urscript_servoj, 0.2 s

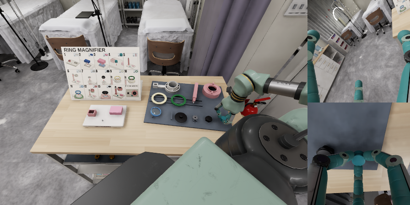R joints 96 116 -120 113 -125 81 -37, 161 -587 842, 0 0 -100, -97 -24 0, 20, tips 0 -18 145, 15 9 145, -16 8 145. L joints -39 28 81 131 -85 71 -157, 258 474 1122, 96 -27 -10, -28 -94 -19, 142, tips 0 82 147, 71 -41 147, -71 -41 147. Torso joints 392. Base. Head -40 49. Camera 80 -51 1424, 50 -42 -75, -64 -77 0
servoj([1.6701, 2.0248, -2.0946, 1.9662, -2.1885, 1.4087, -0.6534]) # right
rq_move(219) # right
set_thumb([0.000, -0.018, 0.145]) # right
set_index([0.015, 0.009, 0.145]) # right
set_middle([-0.016, 0.008, 0.145]) # right
servoj([-0.6847, 0.4868, 1.4199, 2.2894, -1.4846, 1.2423, -2.7454]) # left
rq_move(0) # left
set_thumb([0.000, 0.082, 0.147]) # left
set_index([0.071, -0.041, 0.147]) # left
set_middle([-0.071, -0.041, 0.147]) # left
set_torso([0.392])
set_base([0.000, 0.000, 0.0000])
set_head([-0.6974, 0.8512])

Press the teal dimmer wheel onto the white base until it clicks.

servoj([1.6367, 2.0056, -1.9851, 2.0850, -2.2387, 1.5134, -0.5551]) # right
rq_move(245) # right
set_thumb([0.000, -0.006, 0.140]) # right
set_index([0.000, 0.000, 0.136]) # right
set_middle([0.000, 0.000, 0.137]) # right
servoj([-0.6844, 0.4871, 1.4188, 2.2888, -1.4851, 1.2421, -2.7457]) # left
set_base([0.000, 0.000, 0.0002])
